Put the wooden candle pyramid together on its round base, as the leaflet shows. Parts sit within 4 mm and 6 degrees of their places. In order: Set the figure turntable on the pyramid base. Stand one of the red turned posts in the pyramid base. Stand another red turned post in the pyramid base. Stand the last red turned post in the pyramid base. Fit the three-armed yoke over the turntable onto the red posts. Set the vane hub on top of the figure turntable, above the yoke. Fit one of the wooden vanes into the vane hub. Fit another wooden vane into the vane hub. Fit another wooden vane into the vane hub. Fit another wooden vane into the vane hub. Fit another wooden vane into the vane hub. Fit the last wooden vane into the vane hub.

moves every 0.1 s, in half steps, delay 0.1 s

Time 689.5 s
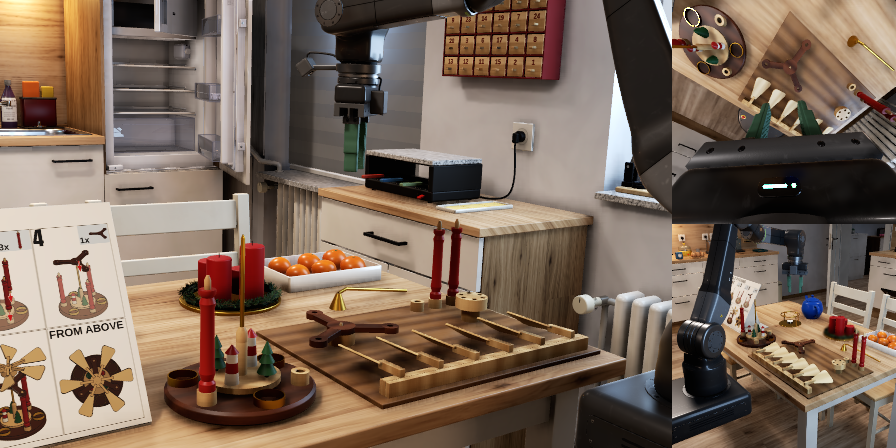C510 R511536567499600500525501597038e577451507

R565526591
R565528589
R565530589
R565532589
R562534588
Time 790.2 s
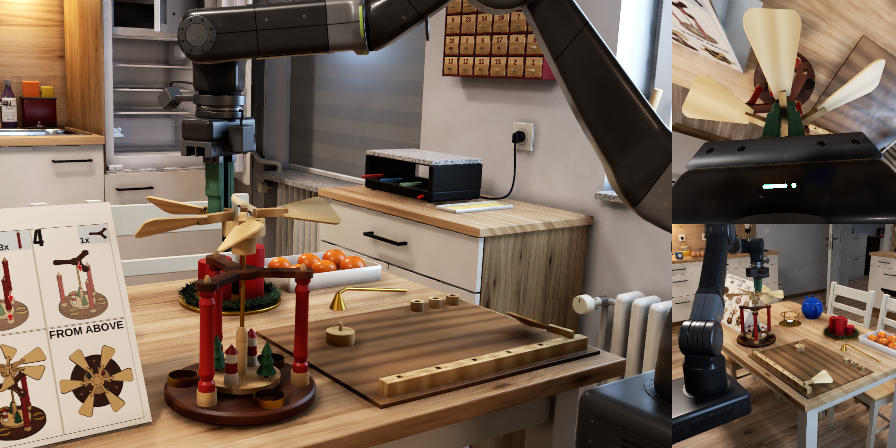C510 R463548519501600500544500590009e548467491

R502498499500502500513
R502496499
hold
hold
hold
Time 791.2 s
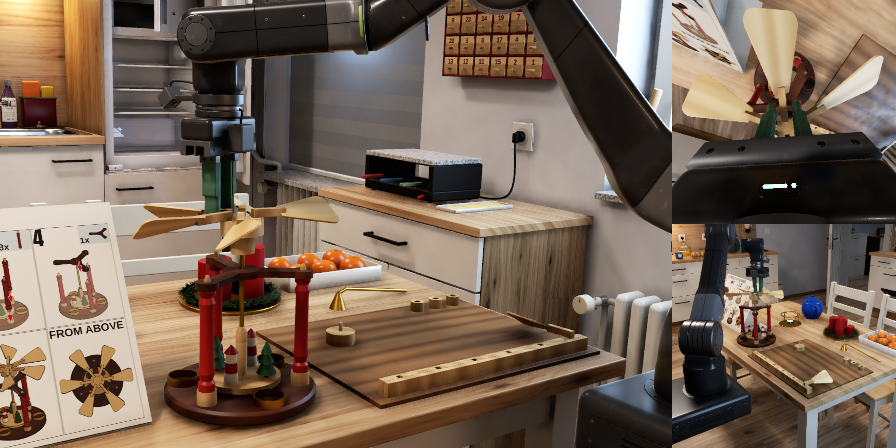C510 R463547519501600500544500590022e548467491

R528428508498504501500
R551422518498508501500
R578440531500510500500
R595464538500510500500
R604486540500510500500
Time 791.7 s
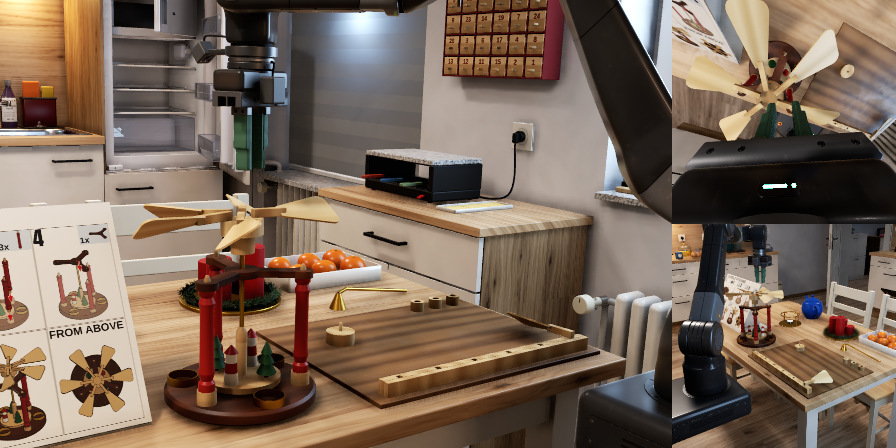C510 R475531524501600499549500587022e558459492

R605500541499510498500
R606510541499510498500
R605516541499508498500
R604522540499508498500
R604526540499510498500
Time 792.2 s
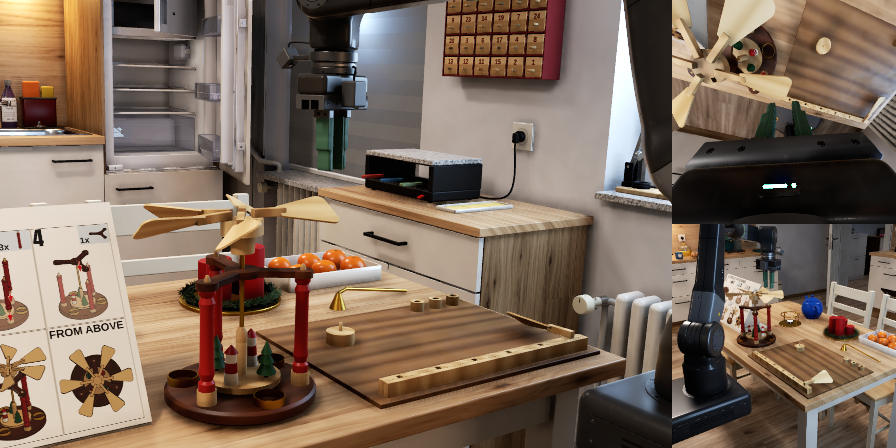C510 R503533535501600498557501582022e579448494

R604530540500510500500
R602532540500510500503
R600536539499510498500
R599538537501510498500
R597540537501510498500
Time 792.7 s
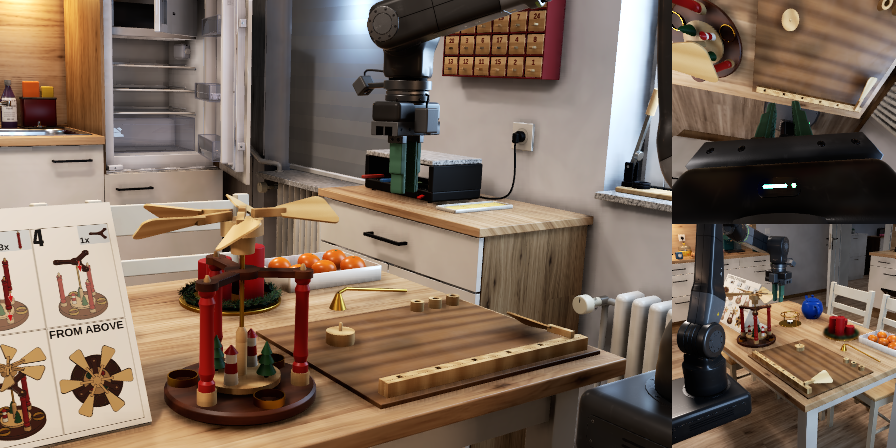C510 R530542546501600497564501577022e593443495

R597542537499510498500
R595544538500508500500
R595546538500508500500
R595548536499510498500
R593552537501510498500
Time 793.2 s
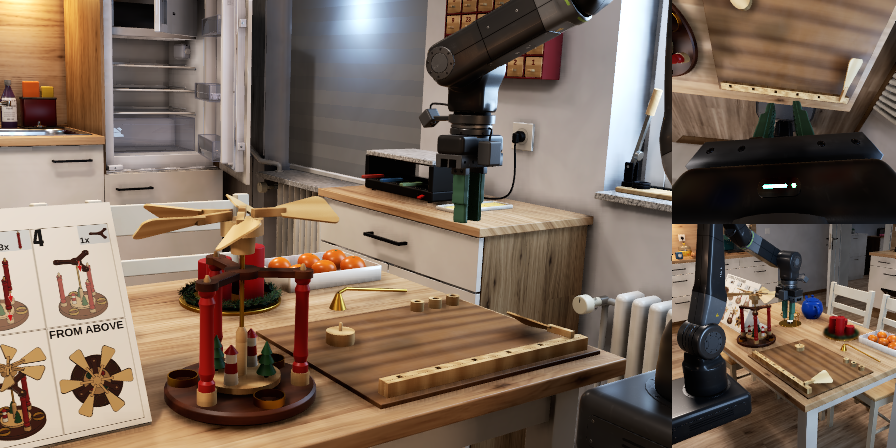C510 R555555556501600496571502571025e600442498

R592556535501510498500
R590558535499510498500
R588560536499508498500
R586562535501508498500
R583566531501510498500
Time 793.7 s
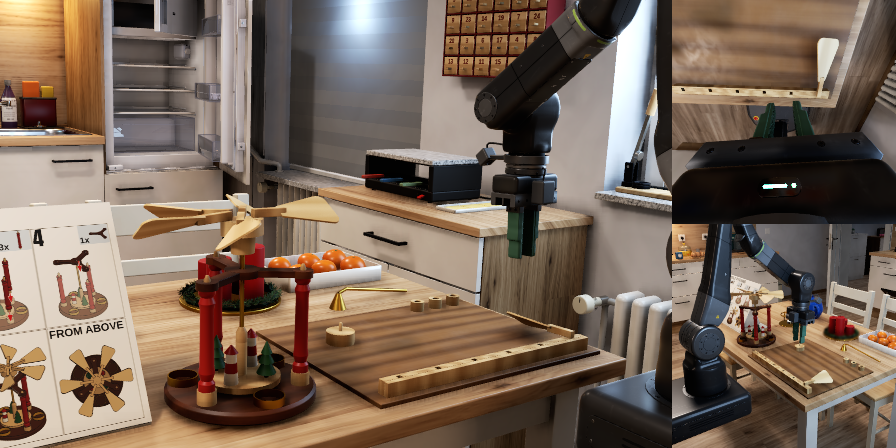C510 R580570565502600496576501564025e601444507

R578572531502510499500
R569580529502510499500
R559582524499508498500
R538570516499506498500
R519554507501504498500
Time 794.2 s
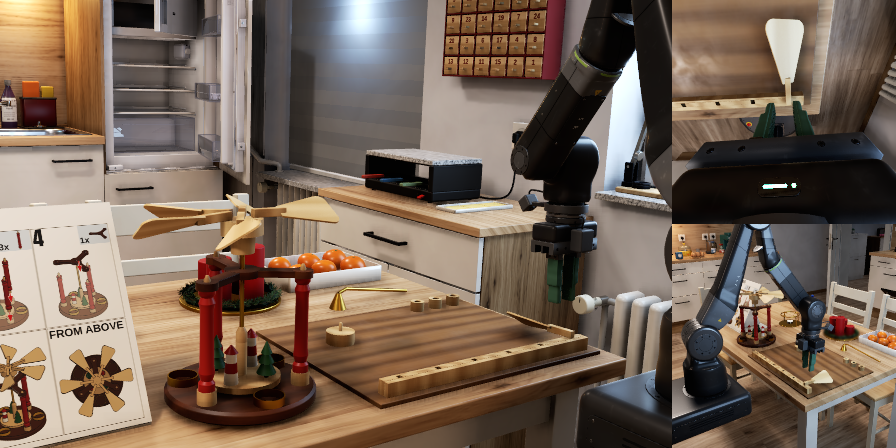C510 R598591573502600495582501558025e600451527

R506532500502502499500
R502514499
hold
hold
R499500498
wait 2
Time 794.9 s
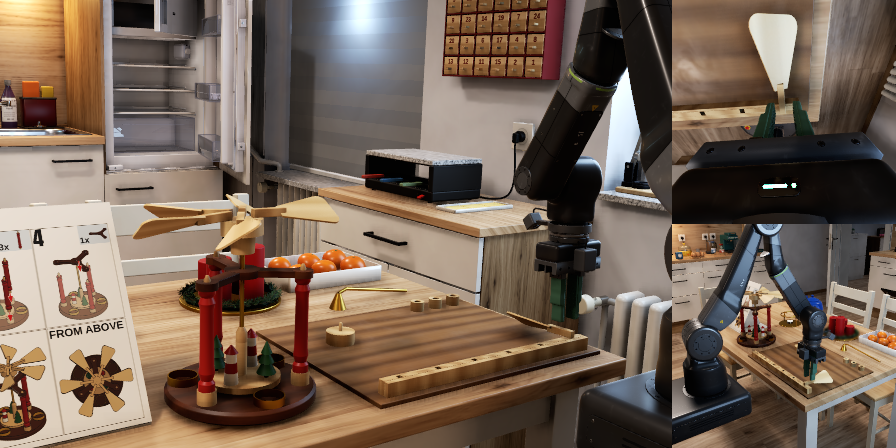C510 R600597573502600496582500557025e598455534

hold
R499498498
R497498497
hold
R499500498
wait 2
R499512498500502500497
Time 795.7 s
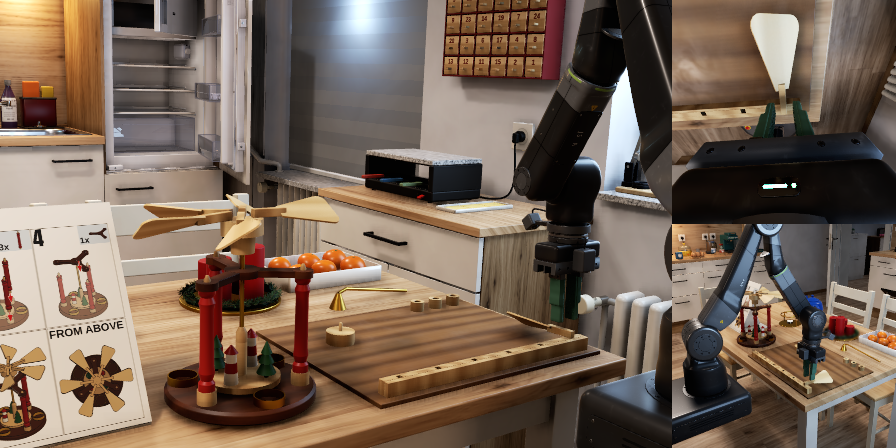C510 R599597573502600496582500557025e598455534

R499526498500502500495
R499530496
R499524496
R499514498
hold
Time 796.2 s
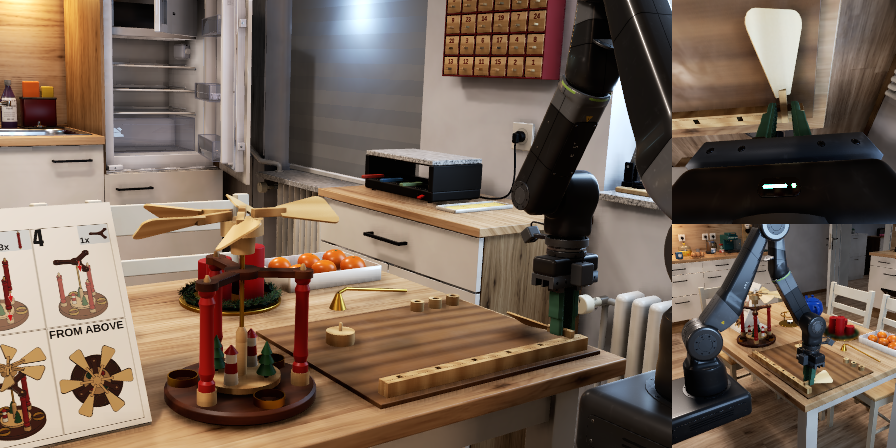C510 R599603573503600495583501556020e595459539

hold
R501498498500500500493
hold
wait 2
R499500498502500499495
hold
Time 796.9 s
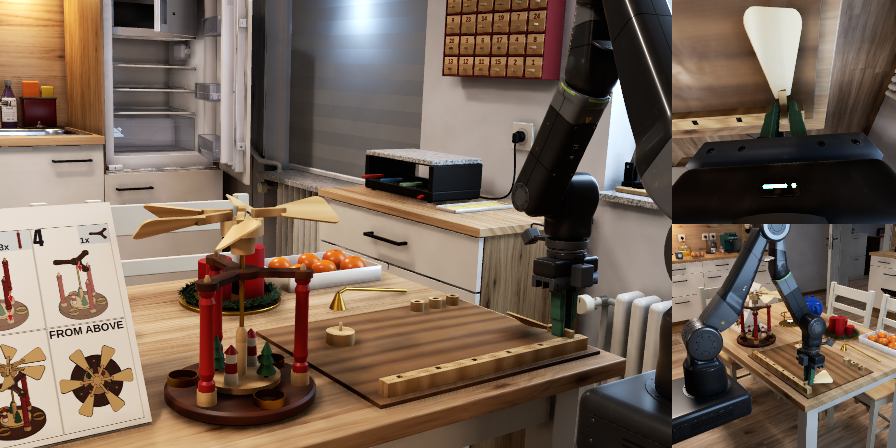C510 R599603573503600495583501556013e595459540

R499500498500500500497
hold
hold
hold
R500482500
R500466500
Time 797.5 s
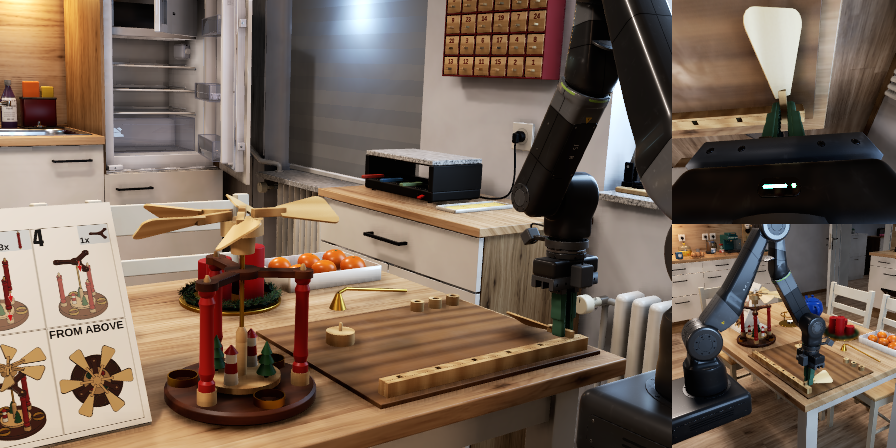C510 R599603573503600496583500556009e595459540

R500454500
R499452498500496500500
R494452495500484500500
R489454493501474502500
R481454487499466502500
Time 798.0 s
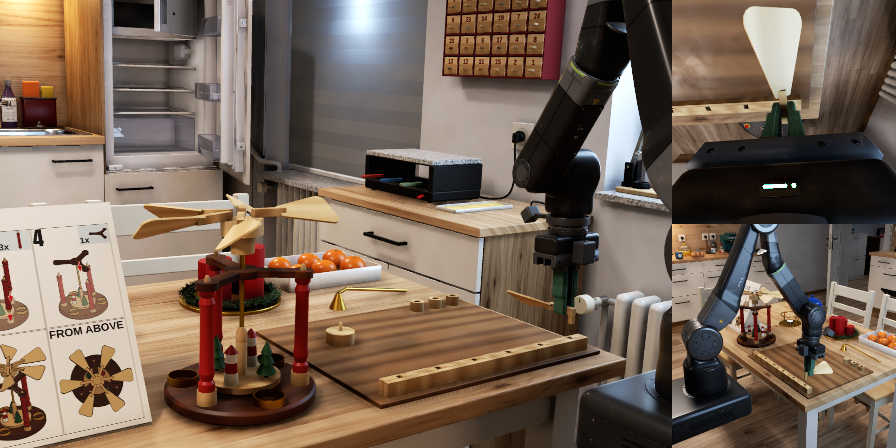C510 R598592573503600496580500560009e599453530

R474454483498462501500
R467458481498462501500
R465462479499462502500
R463464476499460502500
R461466474499460502500
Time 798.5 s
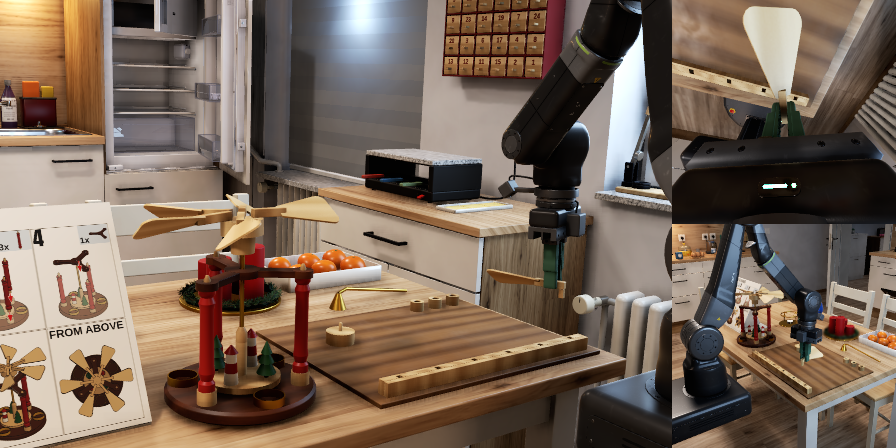C510 R591581569503600496556502583009e600447518

R460470472501462502500
R458472473501462502500
R458472473498462501500
R458472473498462501500
R460474470499462502500
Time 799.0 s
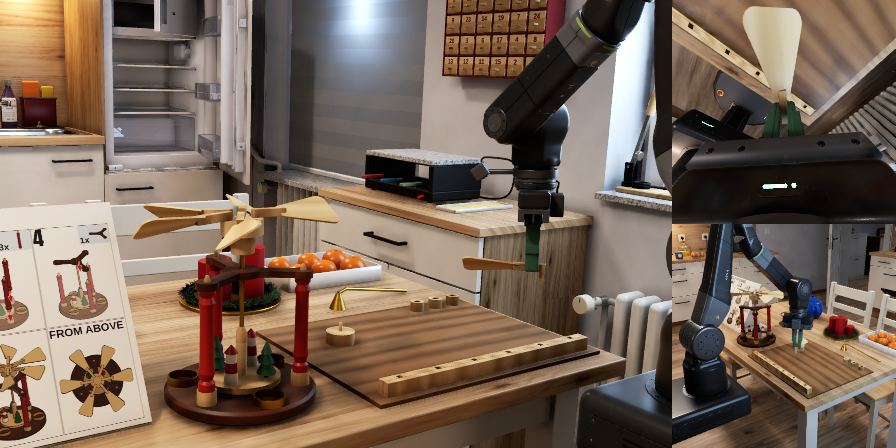C510 R580573562503600497522503598009e600444508

R458476471499462502500
R458478471499462502500
R458478471499462502500
R457478469499462502500
R457478469499460502500
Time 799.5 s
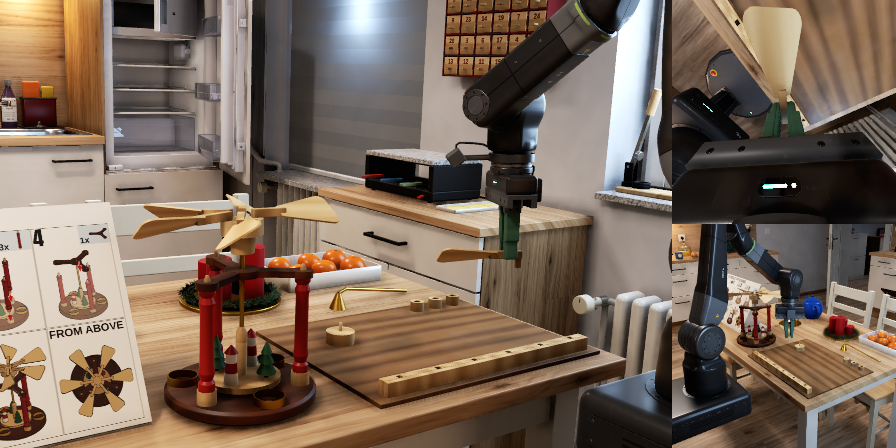C510 R569566554503600497486504599009e601442500

R459480468498460501500
R459480468498462501500
R457480469499462502500
R457480469499462502500
R457480469499462502500
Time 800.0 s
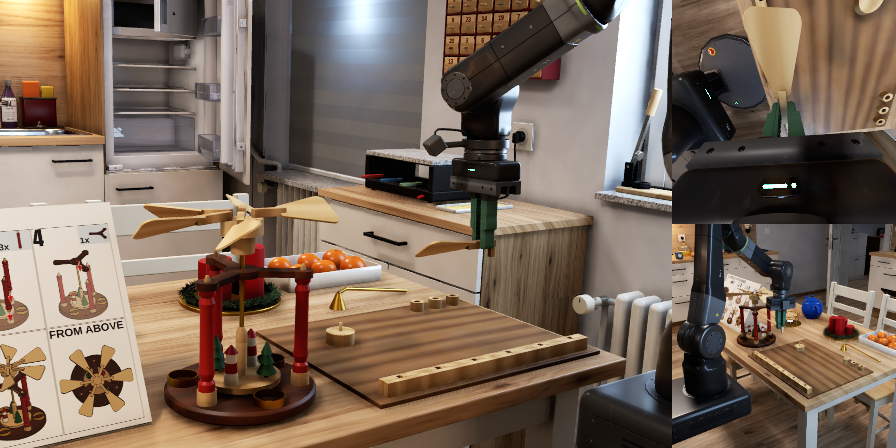C510 R557561546503600497451504587009e601441495

R457480469498462501500
R457482469498462501500
R457484469499462502500
R455482470499462502500
R457482469499460502500
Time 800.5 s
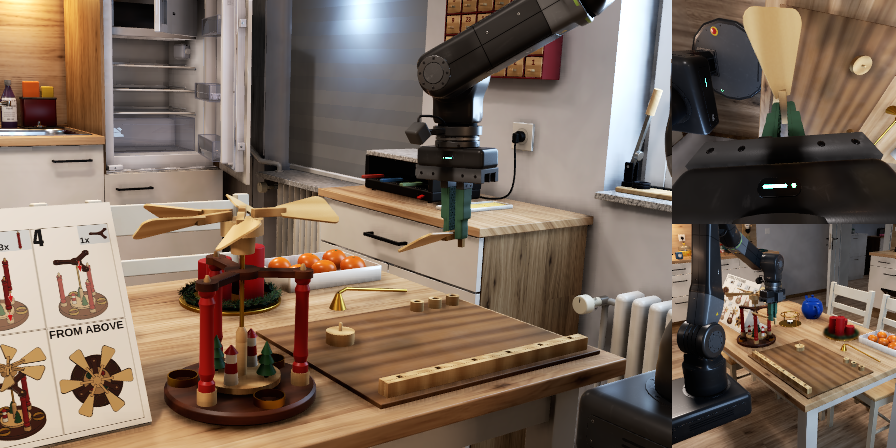C510 R545556538503600497424504564009e599441492

R457482469499460502500
R457482469498462501500
R456482472498462501500
R456484472499462502500
R456484472499462502500
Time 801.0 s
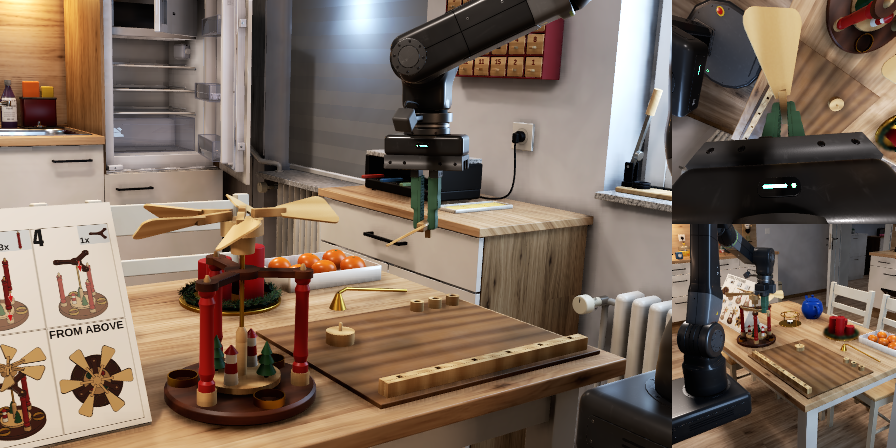C510 R533551530504600498406504533009e596442490

R456484472498462501500
R456484472498462501500
R454482472499462502500
R454482472499462502500
R455484474498460501500
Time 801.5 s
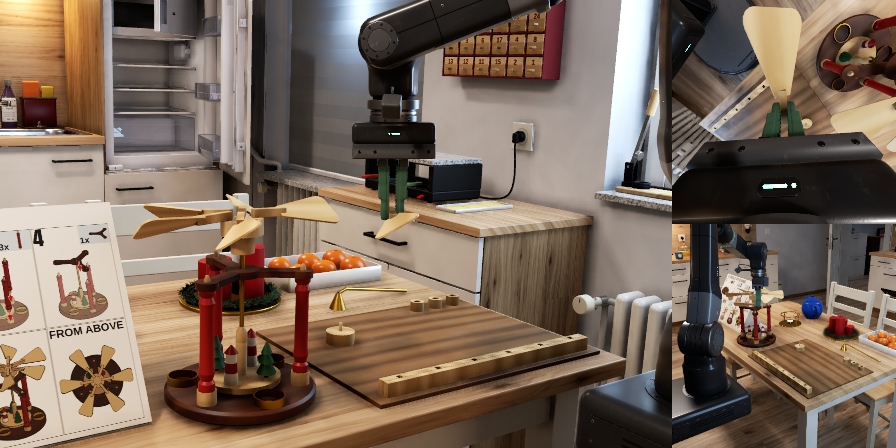C510 R520547522503600498400503497009e591443489

R455484474498460501500
R455484476499462502500
R453484477499462502500
R452484479498462501500
R452484479498462501500
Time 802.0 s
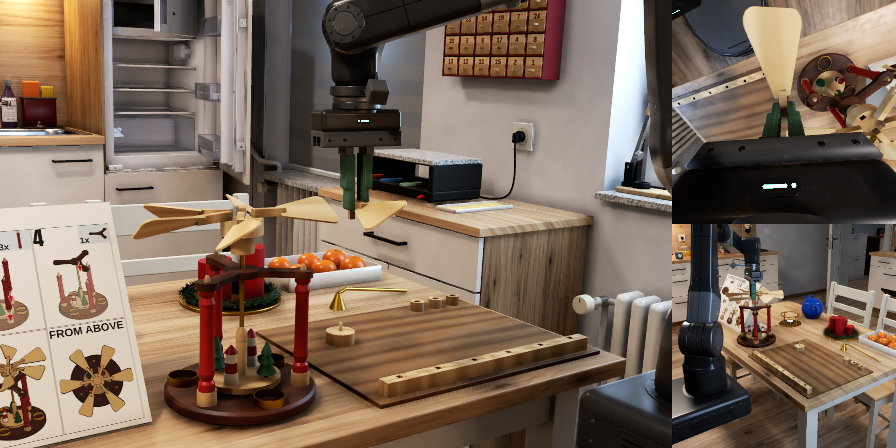C510 R507543515503600498408502461009e584445487

R452484481499462502500
R451484483499462502500
R448484487498462501500
R450486492498462501500
R448486495499462502500
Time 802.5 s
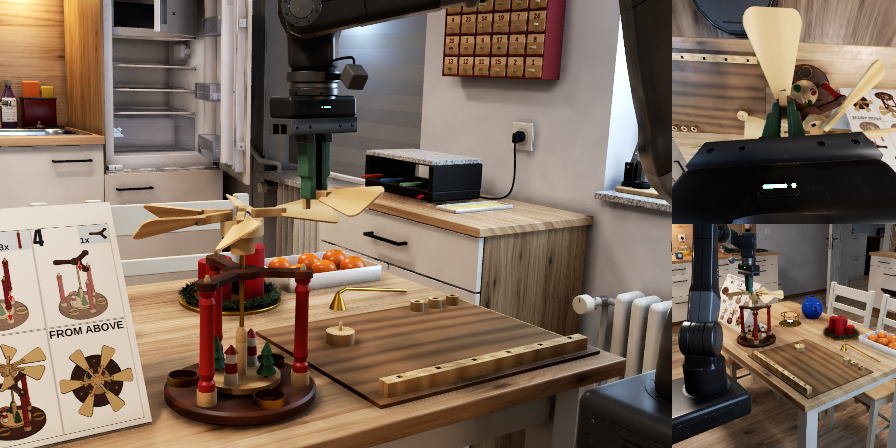C510 R493539510504600498427501431009e574449486

R448488501499462502500
R451494504498464501500
R463504509498472501500
R477512507499480502500
R491510505501490502500
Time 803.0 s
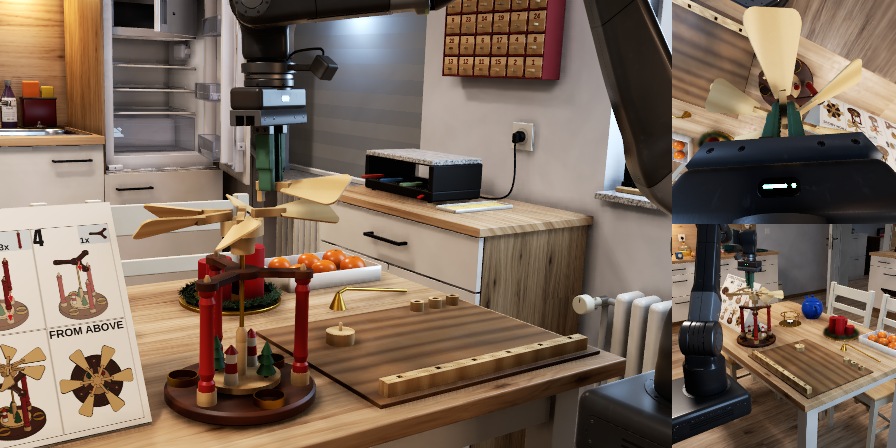C510 R480537511504600498453500411009e564455487

R498506501
R502502499
hold
hold
hold
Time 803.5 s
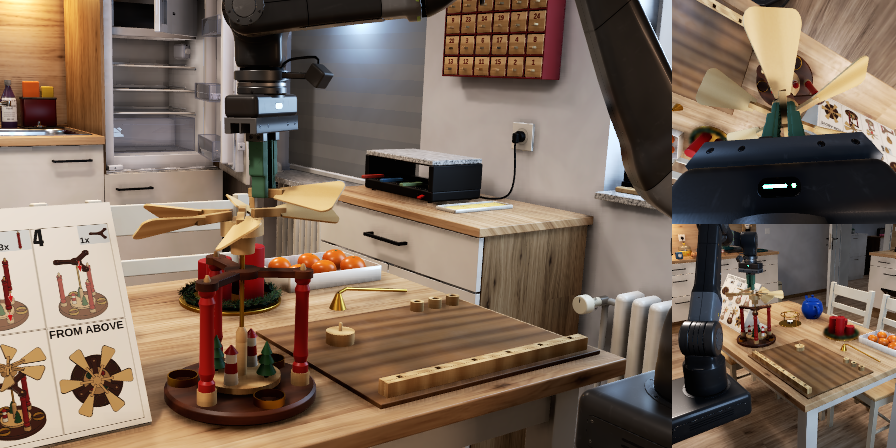C510 R478539512503600498457500410009e562456487

hold
hold
R504498501
hold
R504498501
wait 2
R504510499
R506522498501500502500
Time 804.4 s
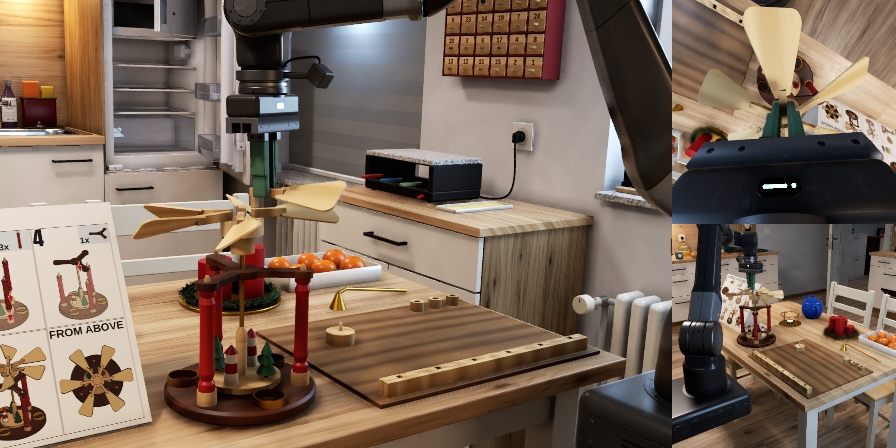C510 R478540512503600498457500410009e562456487

R506522498
R506514498
R504514499501500502500
R504516499501502504500
R505516496504502505500
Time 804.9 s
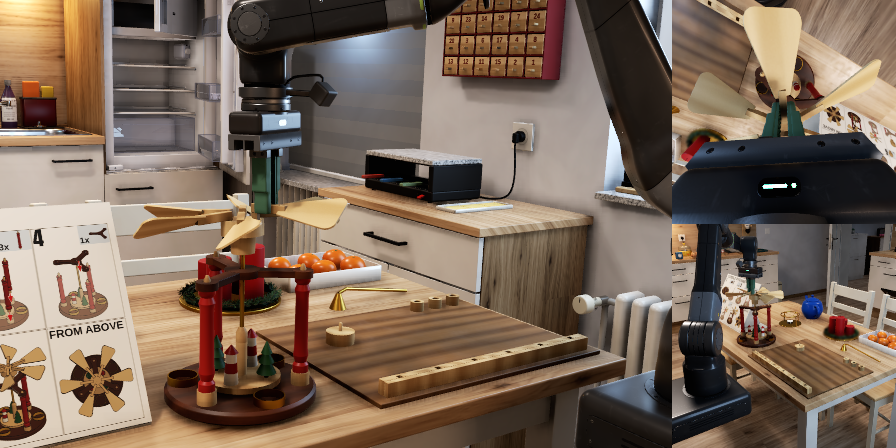C510 R479545511502600499457500410009e562456487

R505514496504502505500
R503510497
hold
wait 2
R504500501500500500513
R504498501
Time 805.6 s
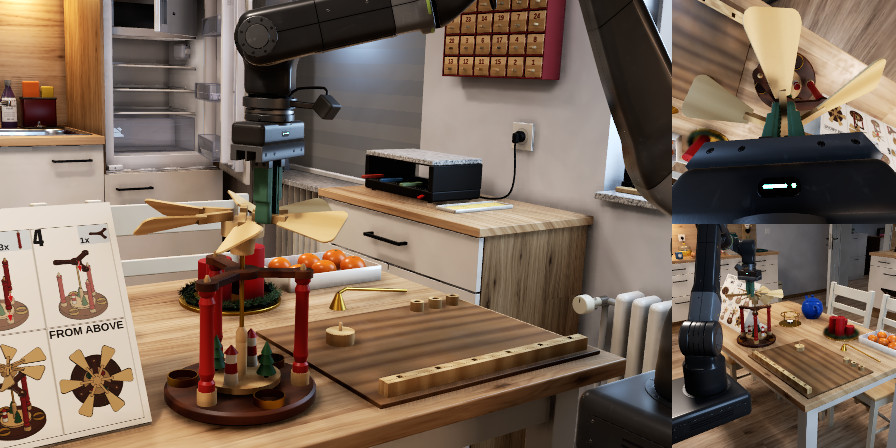C510 R479548511499600501456500410009e563455487

hold
R502498499
hold
hold
hold
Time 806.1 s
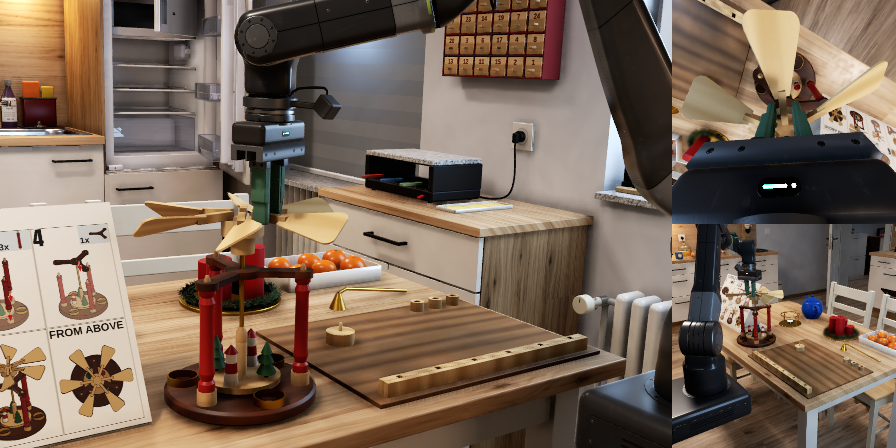C510 R479548511499600501456500410022e563455487

hold
hold
R502476501
R502452501500500500517
R504422499
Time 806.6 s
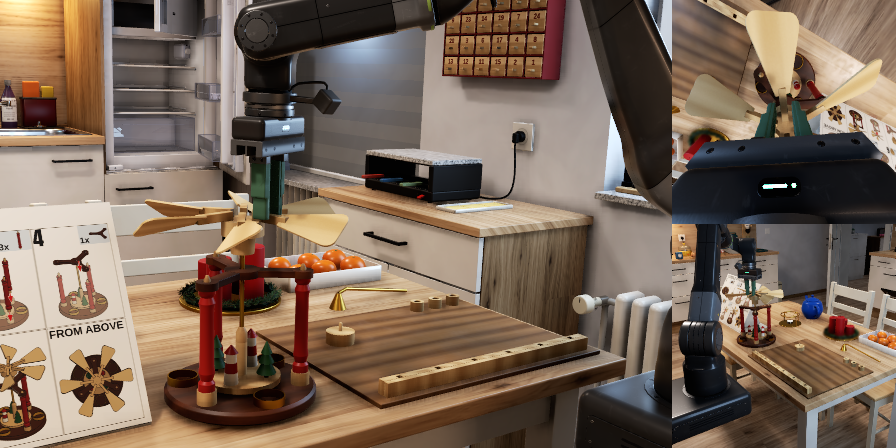C510 R479545511499600501456500410022e563455487

R504402499500500500532
R502394499
R502402499500500500538
R502424499
R502448499
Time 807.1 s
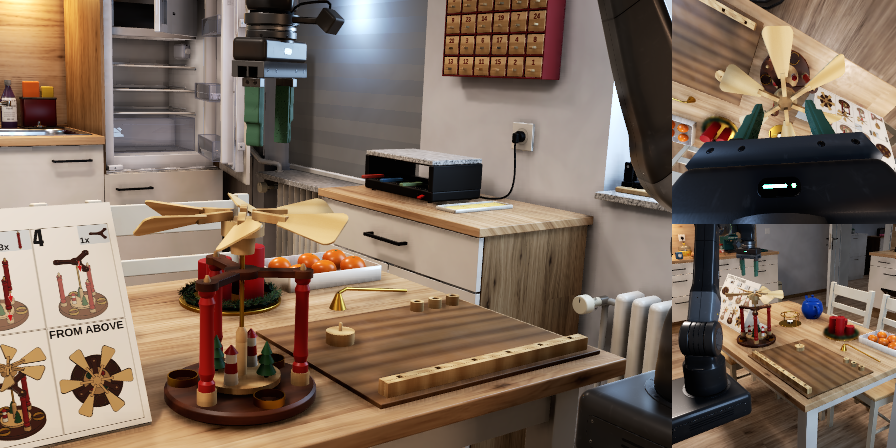C510 R479520511499600501456500410060e569452486

R502474501
hold
hold
hold
hold
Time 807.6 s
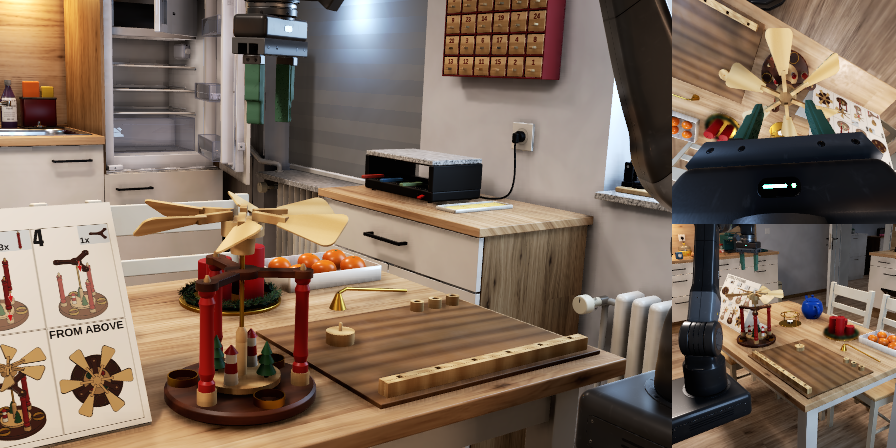C510 R479515511499600501456500410060e569452486

hold
hold
hold
hold
hold
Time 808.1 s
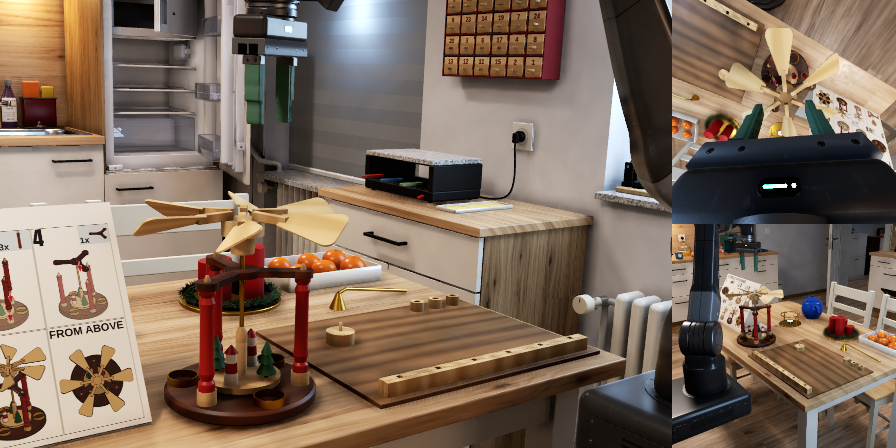C510 R479515511499600501456500410060e569452486

done
